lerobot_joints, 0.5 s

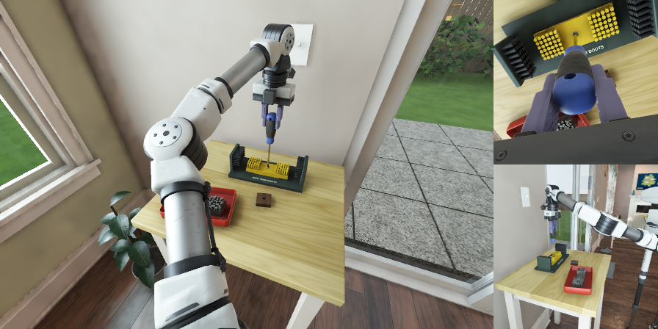R joints -10 108 74 63 81 111 162, 789 -237 213, 0 -1 -100, -64 -77 0, 32. Torso joints 498. Base. Head -14 38. Camera 253 -21 502, 76 -19 -62, -25 -97 0
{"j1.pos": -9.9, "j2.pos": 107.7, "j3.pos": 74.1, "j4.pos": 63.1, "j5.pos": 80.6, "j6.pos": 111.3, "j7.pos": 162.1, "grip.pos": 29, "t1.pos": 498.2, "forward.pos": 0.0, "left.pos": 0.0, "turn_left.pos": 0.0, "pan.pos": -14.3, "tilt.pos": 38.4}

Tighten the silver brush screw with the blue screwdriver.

{"j1.pos": -9.7, "j2.pos": 108.3, "j3.pos": 74.2, "j4.pos": 62.5, "j5.pos": 80.2, "j6.pos": 111.6, "j7.pos": 156.3, "grip.pos": 20, "t1.pos": 498.0, "forward.pos": -0.1, "left.pos": -0.1, "turn_left.pos": 0.0, "pan.pos": -14.2, "tilt.pos": 38.5}
